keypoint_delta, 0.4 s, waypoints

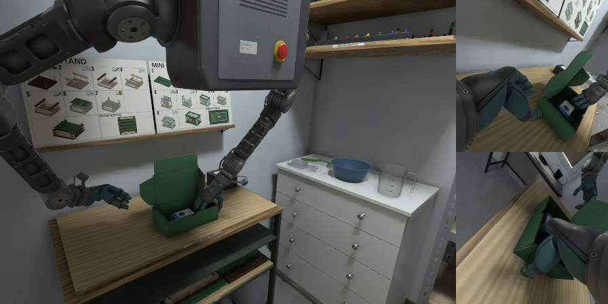R -59 533 920, -7 98 21, -82 7 -57, 63, tips 15 8 124, 21 86 125, 4 86 125, -12 86 122. L -350 435 807, 80 57 19, 24 -1 -97, 42, tips 15 -18 124, 21 -75 125, 4 -76 125, -13 -76 122. Base. Camera 1446, 1 29 96, 100 -2 0

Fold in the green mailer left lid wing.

R493509510516504484510505478t500501500i500500500m500500500r500499500 L493506574501500495499500504t500500500i500499500m501500500r500500500 B500500500
